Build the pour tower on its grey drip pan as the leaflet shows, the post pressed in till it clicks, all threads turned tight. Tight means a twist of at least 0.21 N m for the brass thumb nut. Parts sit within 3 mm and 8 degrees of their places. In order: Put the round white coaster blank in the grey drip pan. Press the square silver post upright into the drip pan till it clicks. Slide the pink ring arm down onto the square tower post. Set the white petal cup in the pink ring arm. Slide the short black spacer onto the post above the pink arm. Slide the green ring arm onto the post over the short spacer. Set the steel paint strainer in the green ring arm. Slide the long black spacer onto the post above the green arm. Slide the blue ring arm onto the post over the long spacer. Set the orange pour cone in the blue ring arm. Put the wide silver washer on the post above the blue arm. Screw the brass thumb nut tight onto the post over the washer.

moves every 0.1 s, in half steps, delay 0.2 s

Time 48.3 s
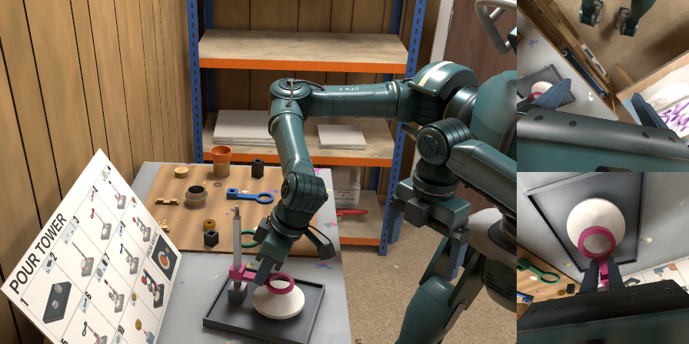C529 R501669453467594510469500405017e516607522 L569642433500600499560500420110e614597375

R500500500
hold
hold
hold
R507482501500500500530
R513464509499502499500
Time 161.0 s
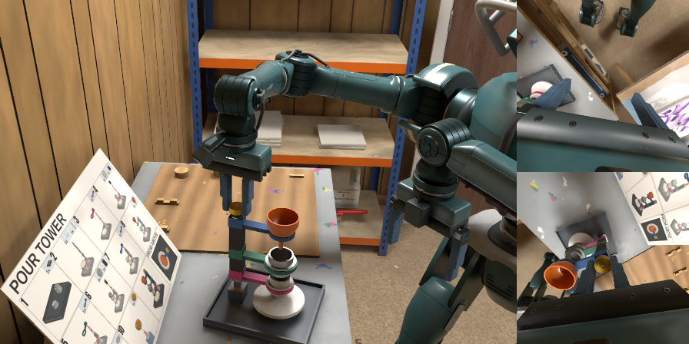C529 R490633457499600499415500552027e518593526 L569642433500600499560500420110e615597375

R501500501500616500500
R501500501500618500500e501490499
R501500501499618499500
R501500501499618499500
R501500501500618500500
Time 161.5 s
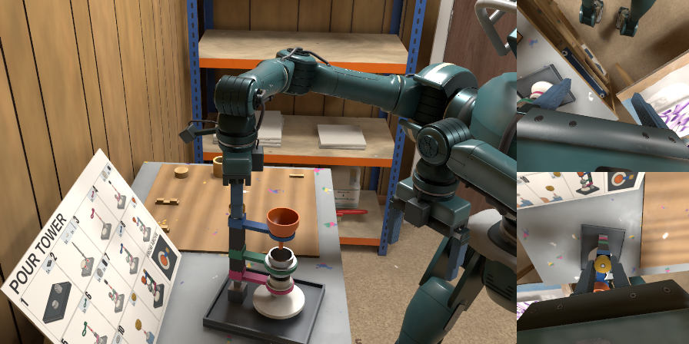C529 R490633457499600500508500600027e518592526 L569642433500600499560500420110e615597375

R501500501500618500500
R501500501500618500500
R501500501499614499500e503488503
R500500500499598499500
R500500500501576499500
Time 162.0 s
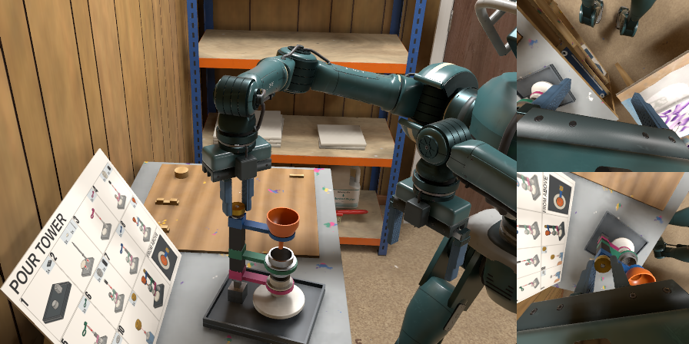C529 R490633457499600500593501538027e518591526 L569642433500600499560500420110e615597375

R500500500501542499500
hold
hold
hold
R500500500500476500509
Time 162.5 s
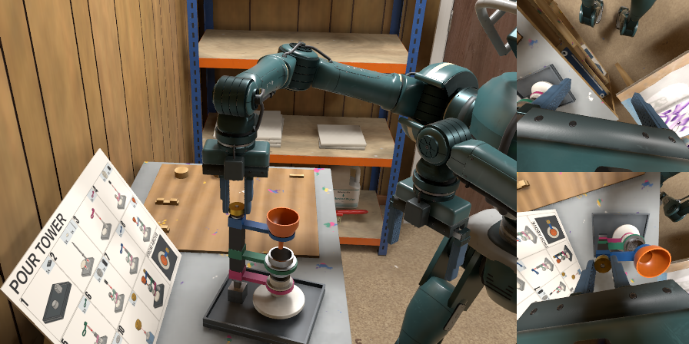C529 R491633457500600500600500492027e519589526 L569642433500600499560500420110e615597375

R500500500500446500500
R501500501500416500500
R500500500500394500500
R500500500500386500500
R500500500500382500500
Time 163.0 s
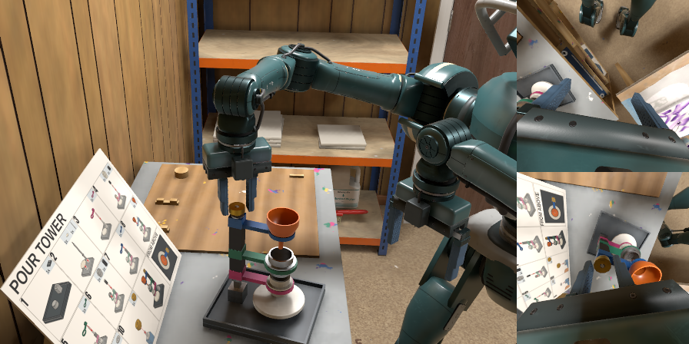C529 R491633457500600500592500538036e518590526 L569642433500600499560500420110e615597375

R500500500500382500500
R500500500500382500500
R500500500500382500500e500500500
R500500500500382500500
R499500499499382501500
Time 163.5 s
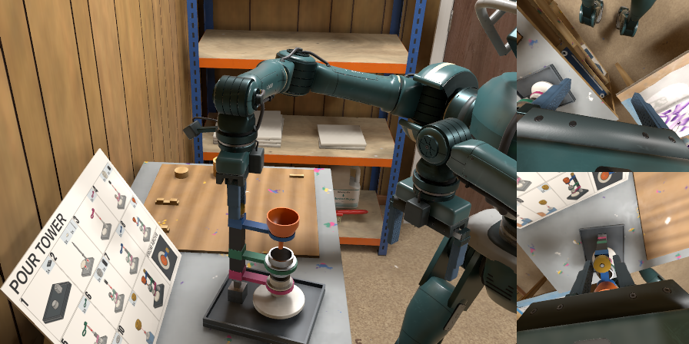C529 R491633457500600500507500600036e518592526 L569642433500600499560500420110e615597375

R499500499500384500500
R500500500500384500500
R501500499500384500500
R500500500500382500500
R500500500501382501500e501496501
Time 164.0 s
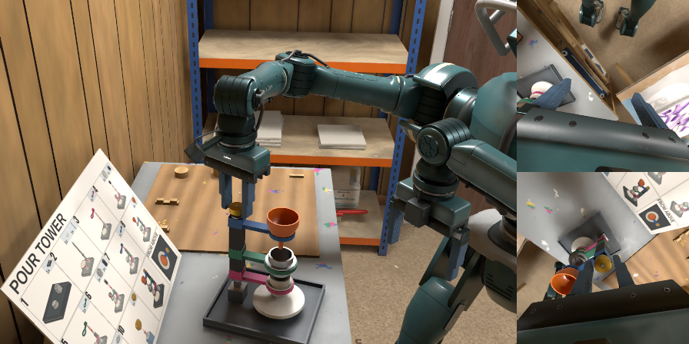C529 R491633457500600500414500551036e518593526 L569642433500600499561500420110e615597375

R500500500500382500500
R500500500500384500500
R500500500500384500500
R500500500500382500500
R500500500500384500500
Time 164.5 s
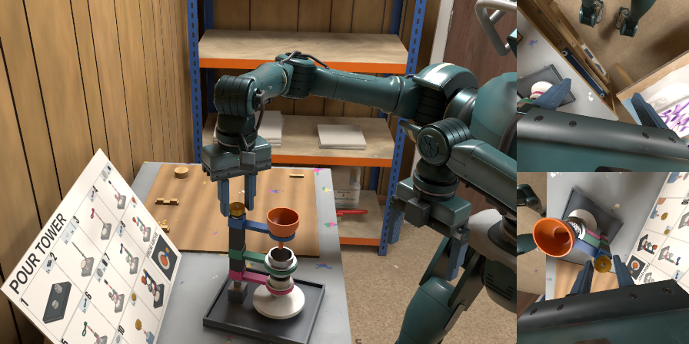C529 R491633457500600500416499446036e518594525 L569642433500600499560500420110e615597375

R500502500500382500500
R500500500500382500500
R500500500500384500500
R500500500501384501500
R500500500501386501500e501494501
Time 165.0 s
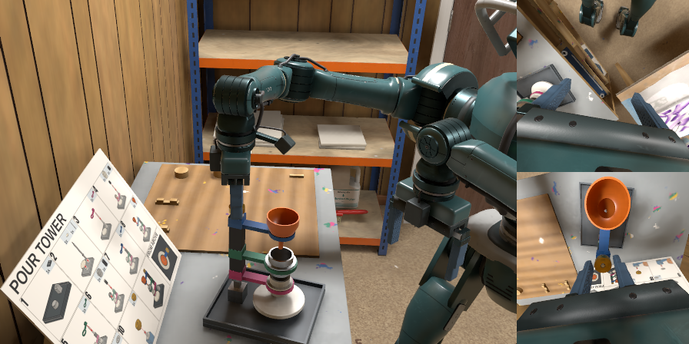C529 R491633457500600499511499401036e517596525 L569642433500600499560500420110e615597375

R500500500500402500500
R500500500500424500500
R500500500500458500500
hold
hold
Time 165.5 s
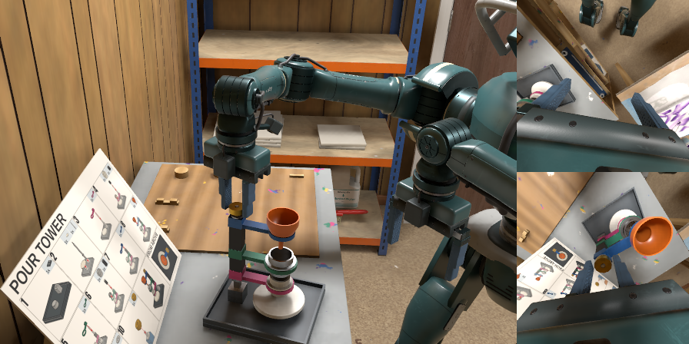C529 R490633457500600500583500445036e517596525 L569642433500600499560500420110e615597375

R500500500500524500489
R500500500500552500500
R500500500500584500500
R500500500500606500500
R500500500500616500500
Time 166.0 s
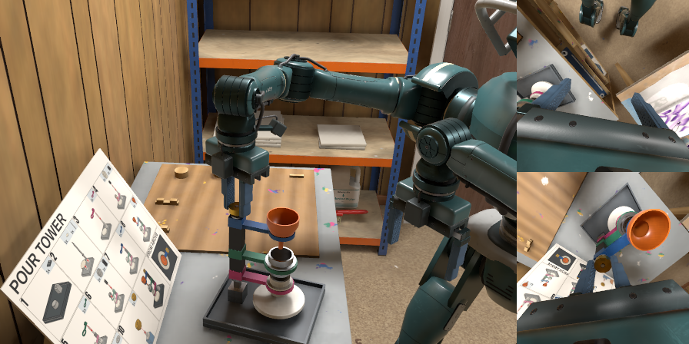C529 R491633457500600500568500426028e517596525 L569642433500600499560500420110e615597375

R500500500499616499500
R500500500499618499500
R500500500500618500500
R500500500500616500500e501490501
R500500500500616500500
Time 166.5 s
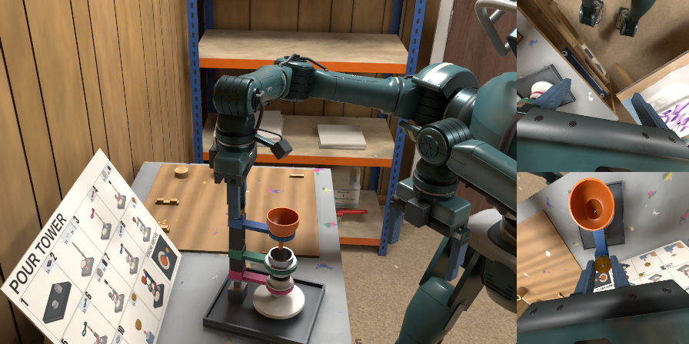C529 R491633457500600500466500406027e517596525 L569642433500600499561500420110e615597375

R500500500500618500500
R500500500500618500500
R501500501500618500500
R501500501500618500500
R500500500500618500500
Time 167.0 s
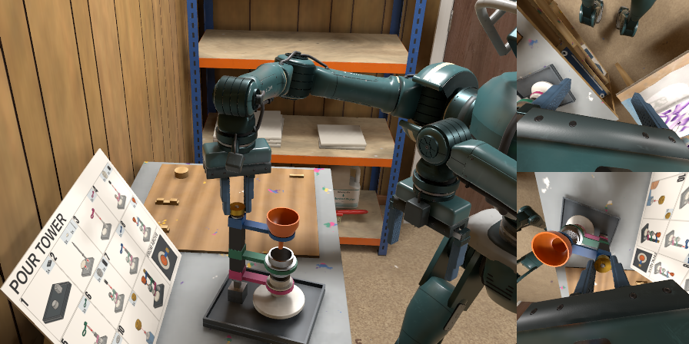C529 R491633457500600500401500488027e517594525 L569642433500600499560500420110e615597375

R500500500500618500500e503490503
R501500501499616501500
R501500501500616500500
R501500501500618500500
R501500501500618500500
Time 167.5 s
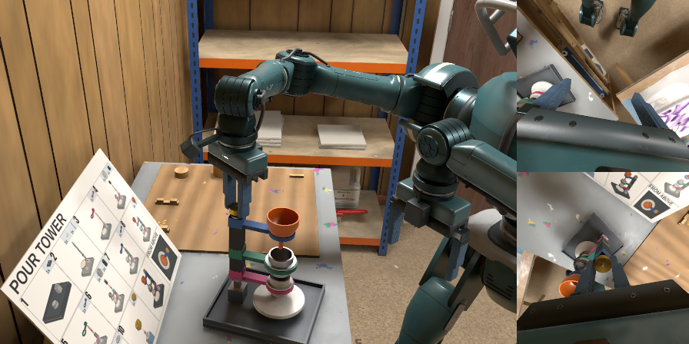C529 R490633457499600500445500584027e518592526 L569642433500600499560500420110e615597375

R501500501500618500500
R501500501500618500500
R501500501500618500500
R501500501499616499500e501492501
R501502501499616499500
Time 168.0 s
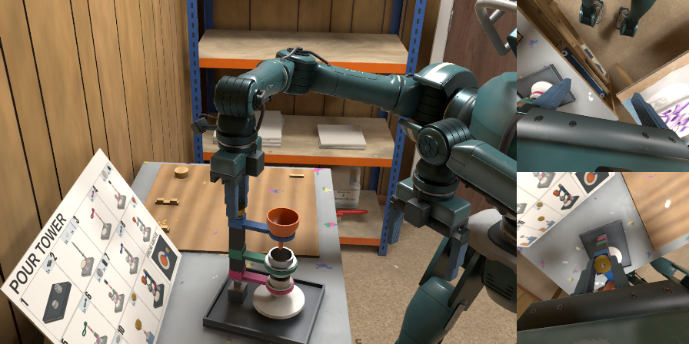C529 R491633457499600500550500586027e518592526 L569642433500600499561500420110e615597375

R501502501500614500500
R501502501500598500500
R500502500500576500500
R500500500501542499500
hold
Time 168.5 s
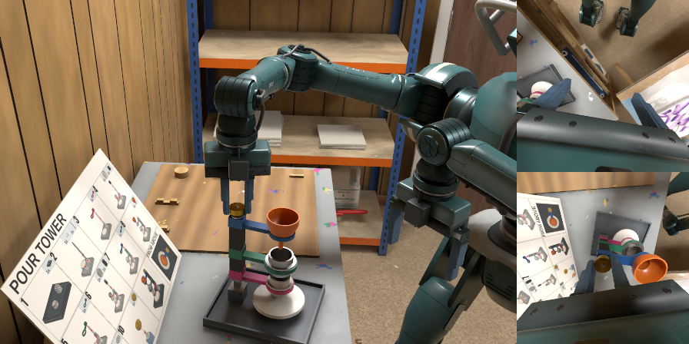C529 R491634457499600500600501504027e518590526 L569642433500600499560500420110e615597375

R501500501500502500500
hold
hold
R500500500500476500509
R500500500500448500500
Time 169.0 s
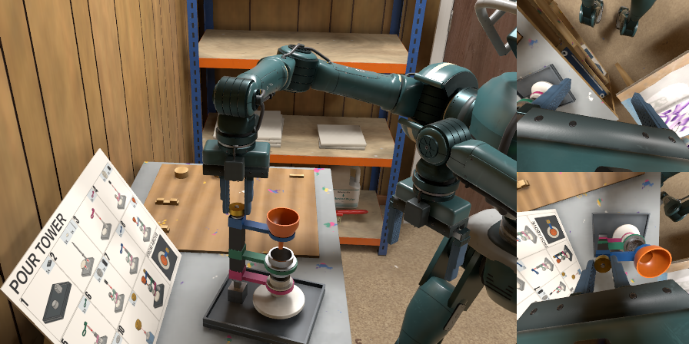C529 R491634457500600500600501492027e518590526 L569642433500600499560500420110e615597375

R500500500500420500500e500500500
R500500500500400500500
R500500500500390500500
R500500500500388500500
R500502500500388500500
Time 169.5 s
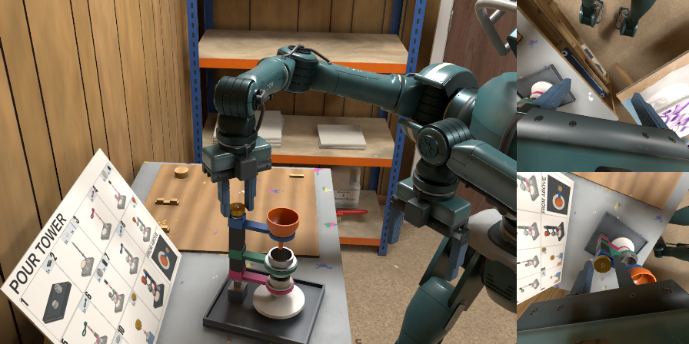C529 R491634457499600500583500555036e518590526 L569642433500600499560500420110e615597375

R500500500500388500500
R500500500501388501500
R500500500501388501500e501496501
R500500500500388500500
R500498500500388500500
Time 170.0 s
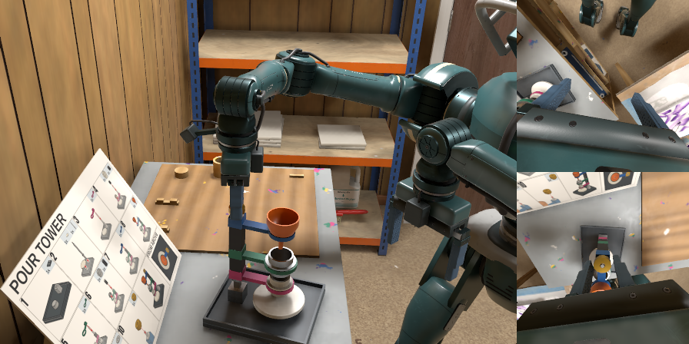C529 R491634457499600500492500600036e518593526 L569642433500600499560500420110e615597375

R500500500500388500500
R500500500500388500500
R500502500500386500500
R500500500500386500500
R500500500500388500500
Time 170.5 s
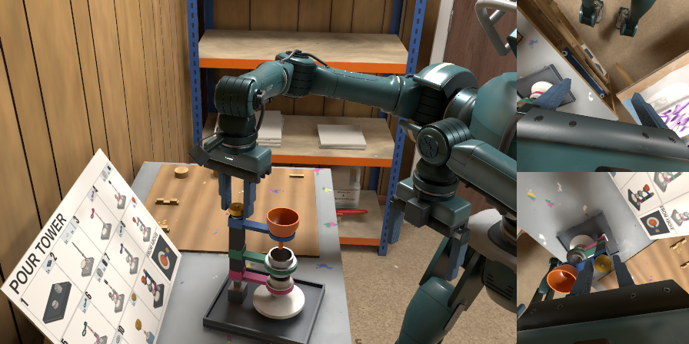C529 R491634457499600500409500542036e518593526 L569642433500600499560500420110e615597375

R500500500501388501500
R500500500501388501500
R500500500500388500500e500498500
R500500500500388500500
R500500500500392500500
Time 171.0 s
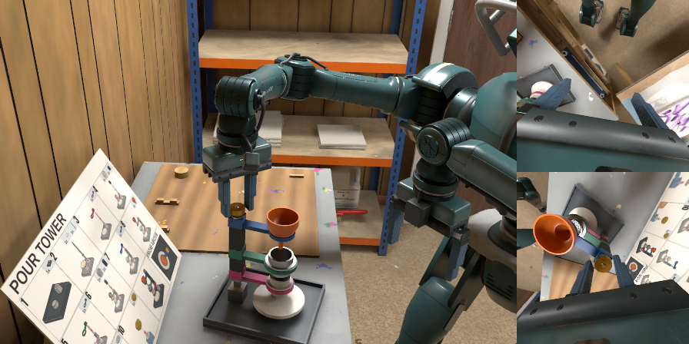C529 R491634457499600500419499441036e517595526 L569642433500600499560500420110e615597375

R500502500500406500500
R499500499500428500500
R500498500500460500500
hold
hold
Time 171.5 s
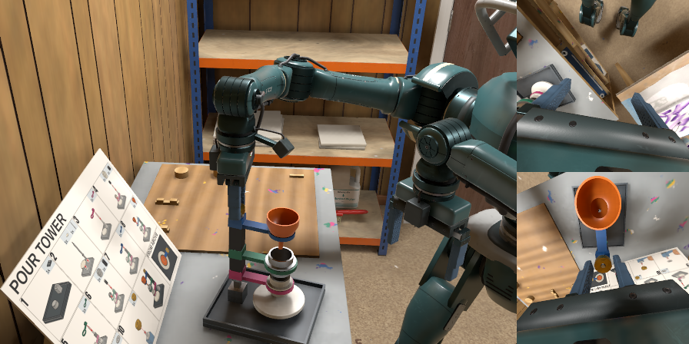C529 R491634457500600499490499401036e517596526 L569642433500600499560500420110e615597375

hold
R500500500500524500489
R500500500500550500500
R500500500500578500500
R499500501500602500500
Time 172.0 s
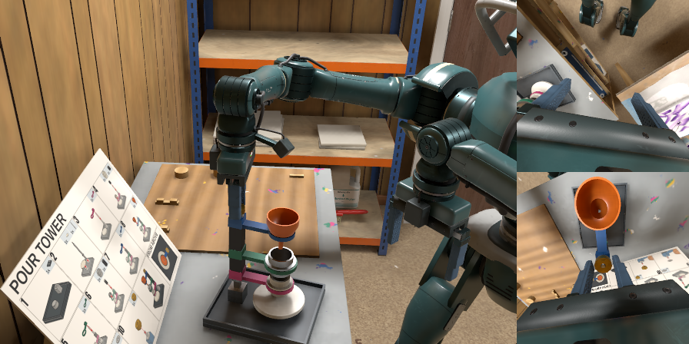C529 R491634457500600499480499402030e517596526 L569642433500600499560500420110e615597375

R499500501500612500500e501490501
R499500501500612500500
R499500501500612500500
R500502503500612500500
R500502503500612500500
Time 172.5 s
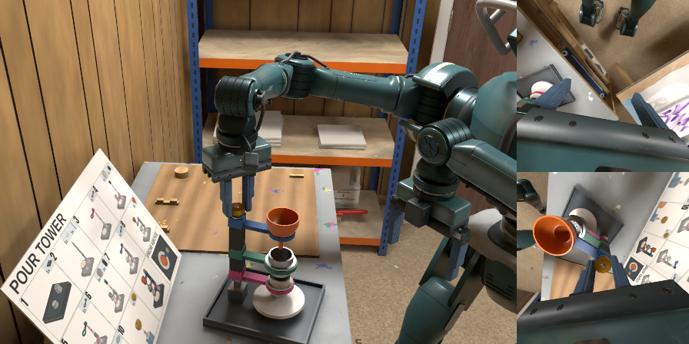C529 R491634457499600500408499460028e517594526 L569642433500600499561500420110e615597375

R500502503499614499500
R501502501499614499500
R501502501501612499500e503490500
R501502501501612499500
R501502501500612500500
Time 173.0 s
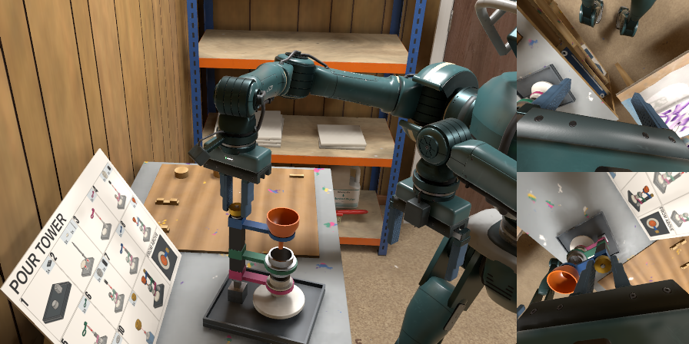C529 R490634457499600499421499561028e517594526 L569642433500600499560500420110e615597375

R501502501500612500500
R501502501499612499500
R501502501499612499500
R501502501500610497500
R501502501501614499500
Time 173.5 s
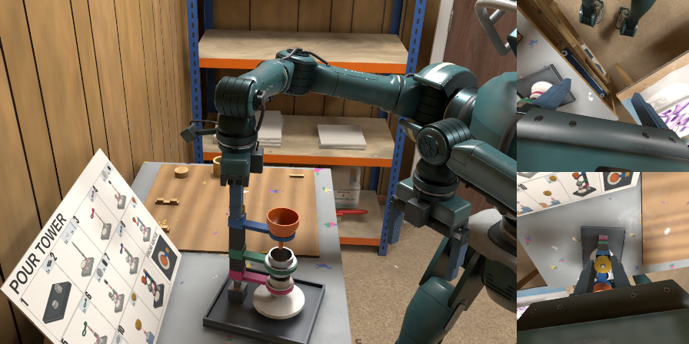C529 R490634457499600500514500599028e518592526 L569642433500600499560500420110e615597375

R501502501500614500500e503488500
R501502501500612500500
R501502501499608499500
R500502500500594500500
R500500500501574499500
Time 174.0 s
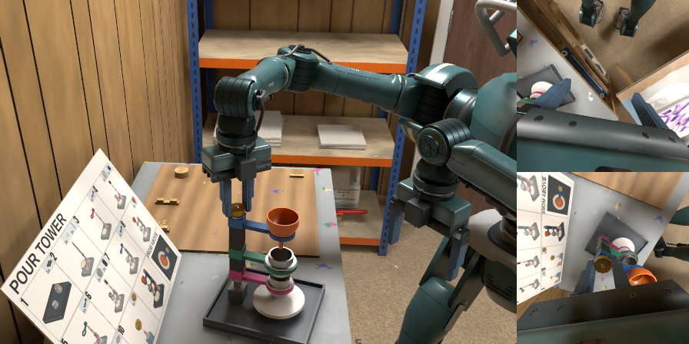C529 R490634457499600500593501537028e518590526 L569642433500600499561500420110e615597375

R500500500501542499500
hold
hold
R500500500500476500509
R500500500500450500500
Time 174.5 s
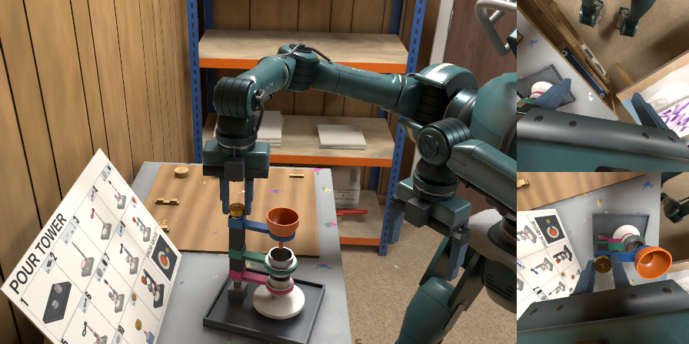C529 R491634457500600501600500493028e519590526 L569642433500600499560500420110e615597375

R500500500500422500500
R500500500500402500500
R500500500500392500500
R500500500500390500500
R500502500500390500500e500500503
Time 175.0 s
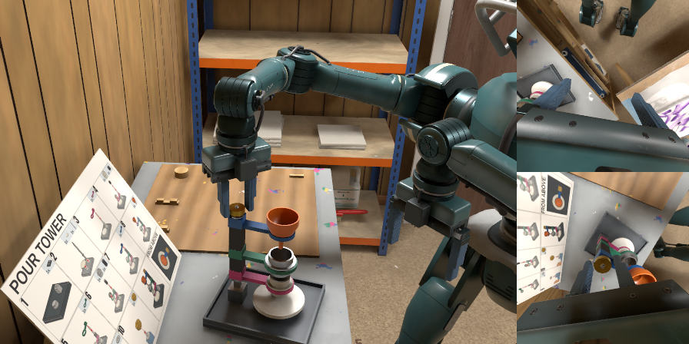C529 R491634457500600500583500555037e518591526 L569642433500600499560500420110e615597375

R500500500500388500500
R500498500500388500500
R500500500500388500500
R500500500500388500500
R500500500500390500500
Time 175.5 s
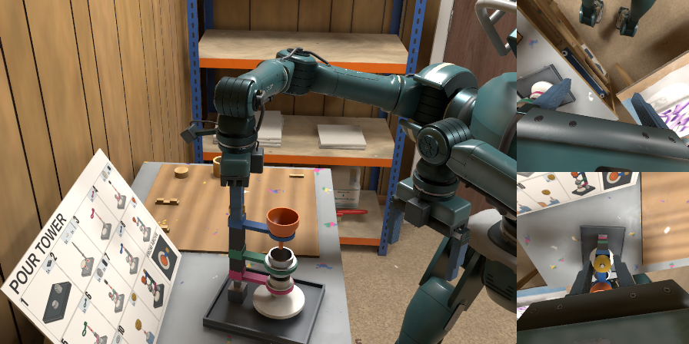C529 R491634457500600500493500600037e518592526 L569642433500600499560500420110e615597375

R500500500500388500500
R500502500500390500500
R499500499500390500500
R500500500500388500500e500498500
R501500499500388500500
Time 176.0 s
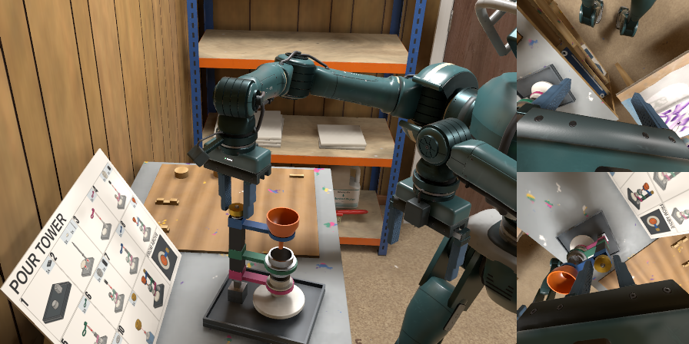C529 R491634457500600500410500544037e518594526 L569642433500600499560500420110e615597375

R500500500499390501500
R500500500500388500500
R500500500500388500500
R500500500500388500500
R500500500501388501500
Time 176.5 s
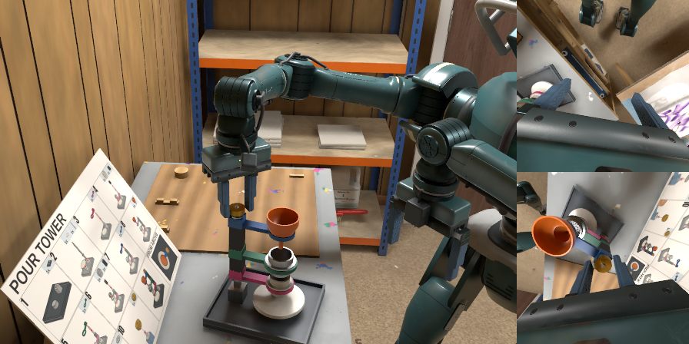C529 R491634457500600500417500444037e517595526 L569642433500600499560500420110e615597375

R500500500501390501500
R500500500500390500500
R500500500500388500500e500498500
R500500500500392500500
R500500500500408500500
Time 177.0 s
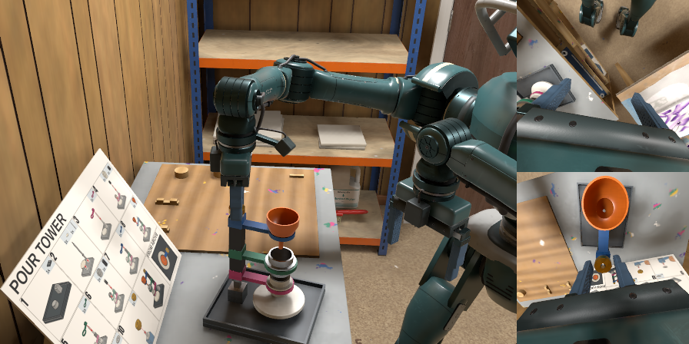C529 R491634457500600500507500400037e517596525 L569642433500600499561500420110e615597375

R500502500500428500500
R500500500500460500500
hold
R500500500500498500500
R500500500
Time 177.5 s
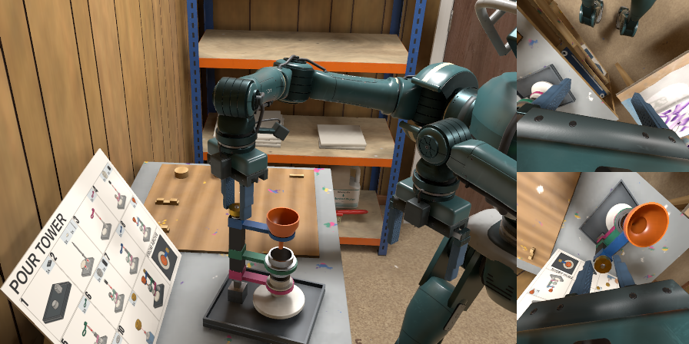C529 R491634457500600499565500424037e517596525 L569642433500600499560500420110e615597375

hold
R500500500500502500493
hold
R500500500500500500493
R500500500500500500493
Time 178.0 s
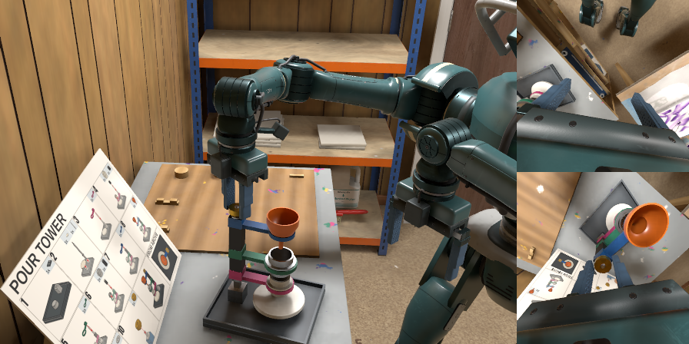C529 R491634457500600499565500424030e517596525 L569642433500600499560500420110e615597375

hold
hold
R500500500500500500493
R500500500500500500504
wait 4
R500506500500524500500
R500512500500550500500
R500512500501560499500
R500510500501556499504
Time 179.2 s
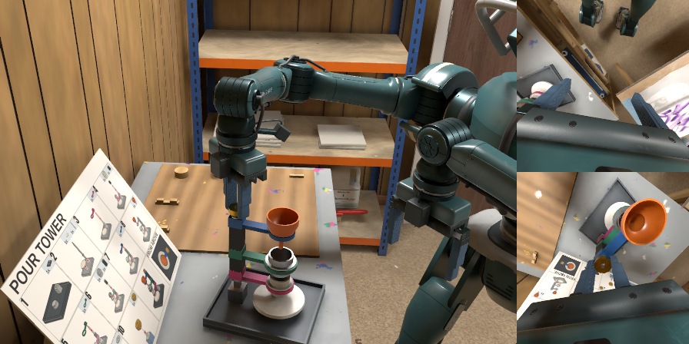C529 R491634457500600499556500417028e517596525 L569642433500600499560500420110e615597375

R500510500501534499500
hold
hold
R500510500501502499500
hold
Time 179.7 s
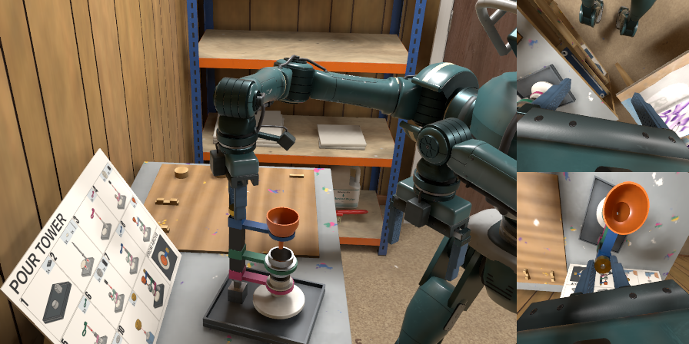C529 R491634457499600499527500404027e517597525 L569642433500600499560500420110e615597375

hold
R500512500501516499500
R500512500501536499500
R500512500501558499500
R500512500501572499500e502498504
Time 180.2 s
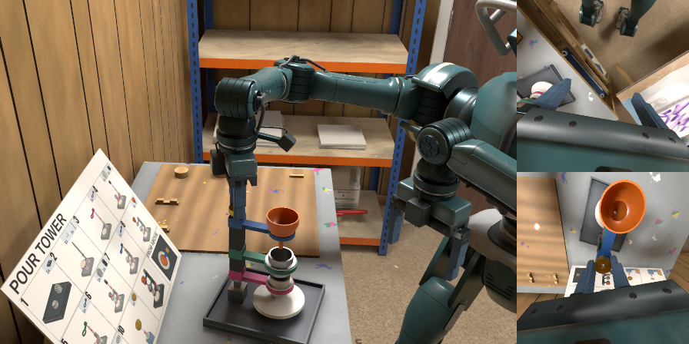C529 R491634457499600500518500402027e517596525 L569642433500600499560500420110e615597375

R499512501500568500500e500496503
R499512501499552499500e499500501
R499512501500530497500
hold
R499512501500502500500
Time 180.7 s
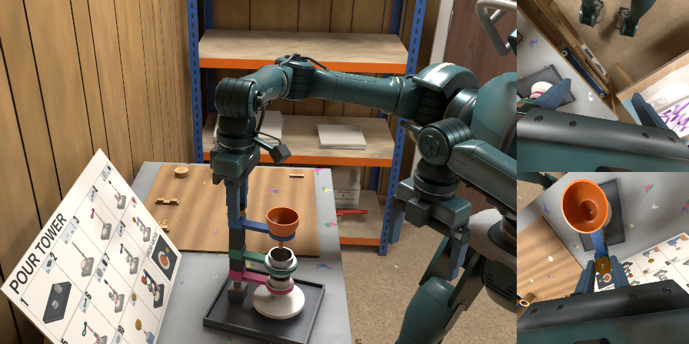C529 R491634457499600499465499406027e517595526 L569642433500600499561500420110e615597375

hold
hold
R499512501501518499500
R499512501501538499500
R499512501500558500500
R499512501500572500500
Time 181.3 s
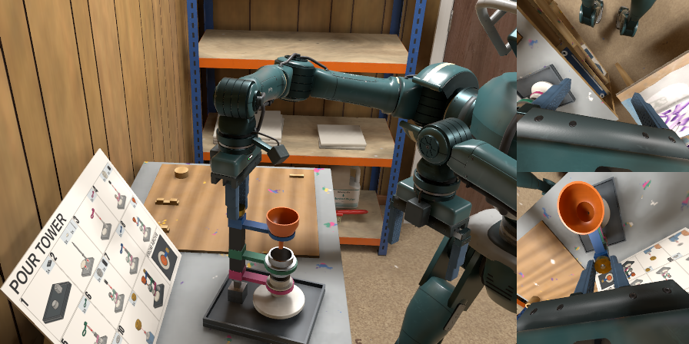C529 R491634457500600499458499409027e517595526 L569642433500600499561500420110e615597375

R499512501501568499500
R499512501501552499500
R500512503500530500500
hold
hold
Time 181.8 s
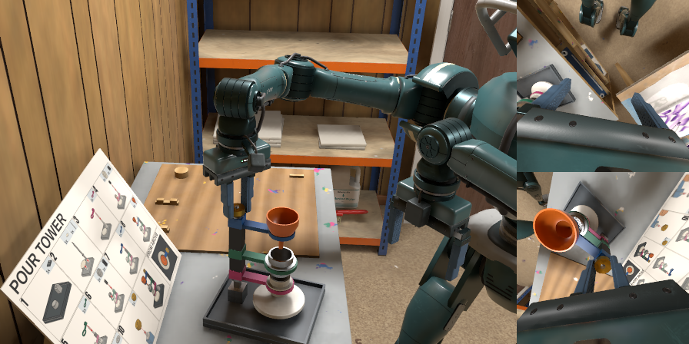C529 R491634457499600500417499444027e517595525 L569642433500600499560500420110e615597375

hold
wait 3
R500512503500524497500
R500512503500552497500
R500512503501580499500
R500512503501600499500
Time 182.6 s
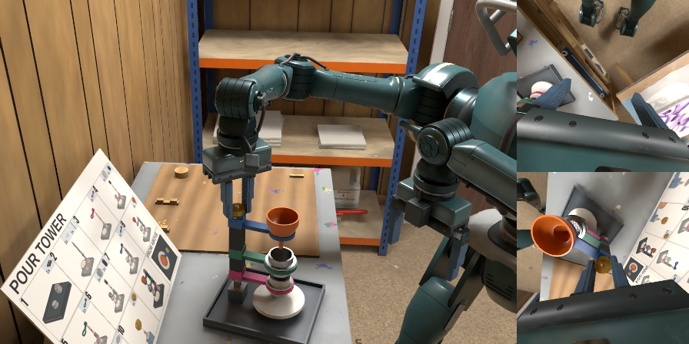C529 R491634457499600499411499455027e517595526 L569642433500600499560500420110e615597375

R500512503501608499500e502496504
R500512503500612497500e502492504
R500512503500612497500
R501512501501612499500
R501512501501612499500
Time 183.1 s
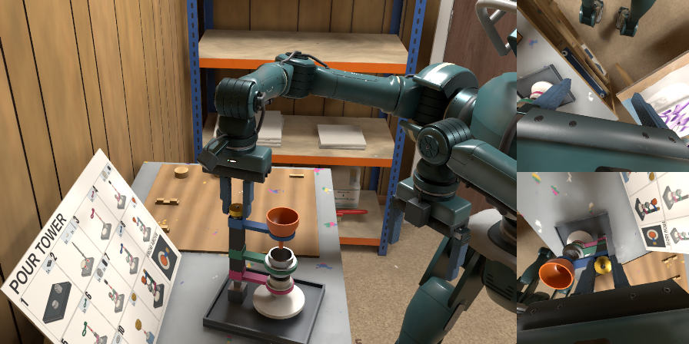C529 R490634457499600499409499542027e518594526 L569642433500600499560500420110e615597375

R501512501500610497500
R501512501500594497500
R501512501500572497500
R501512501501542499500
hold
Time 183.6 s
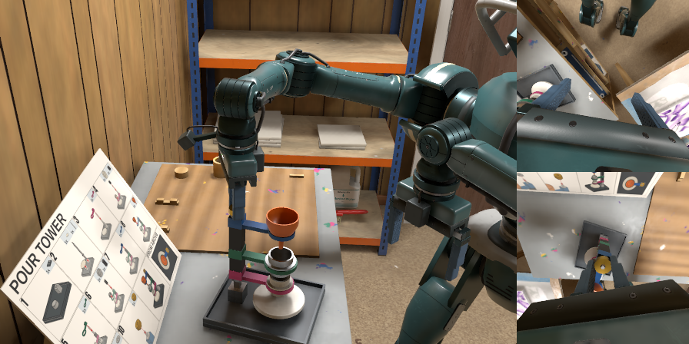C529 R490634457499600500486500599027e518593526 L569642433500600499560500420110e615597375

hold
hold
hold
R501512501501520499500
R501512501501544499500
R501512501500568497500
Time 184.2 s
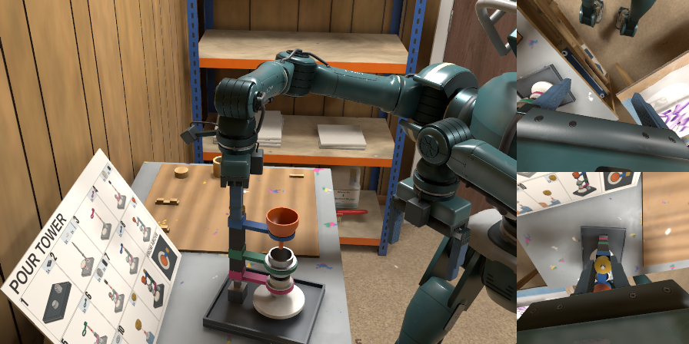C529 R490634457499600500504500600027e518593526 L569642433500600499560500420110e615597375

R501512501500584497500
R501512501500592497500e501492501
R503512500500594497500e501494501
R503512500501582499500
R501512501501562499500
